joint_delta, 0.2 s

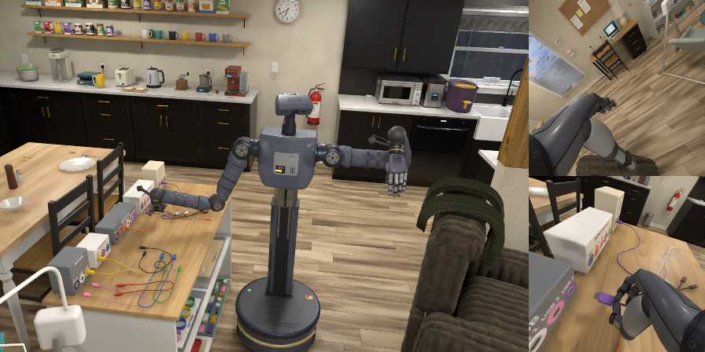R joints 9 20 68 86 -42 -101 113, 133 -717 55, 3 -39 -92, -100 8 -6, 0, tips 17 37 106, 19 53 108, 7 45 63, -10 43 56, -22 41 51. L joints 8 89 34 111 91 -95 20, 410 452 472, 0 0 -100, -100 0 0, 96, tips 15 12 123, 21 -106 124, 4 -106 125, -13 -107 122, -28 -104 102. Torso joints 800. Base. Camera 1982 96 1198, -90 -10 -42, -12 99 4

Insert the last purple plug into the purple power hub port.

R502521519449521536504501t500504498i501495498m500500500r500500500l500500501 L500501499500500501500500 B500500500
